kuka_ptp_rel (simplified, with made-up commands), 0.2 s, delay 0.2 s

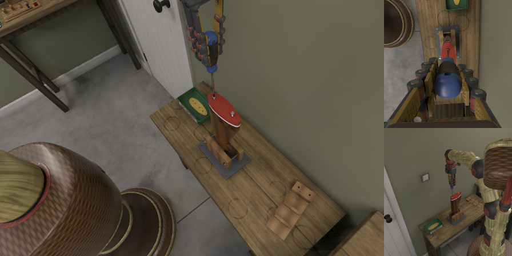R joints 28 12 18 80 0 70 -100, 565 -282 498, 1 -1 -100, 95 -30 1, 30. Torso joints 263. Base. Camera 267 -521 813, 32 40 -86, 62 -78 -13

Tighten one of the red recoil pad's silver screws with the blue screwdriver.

PTP_REL {A1 -0.05, A2 0.10, A3 0.00, A4 -0.07, A5 -0.01, A6 0.04, A7 -0.05}
GRIP(0.0)
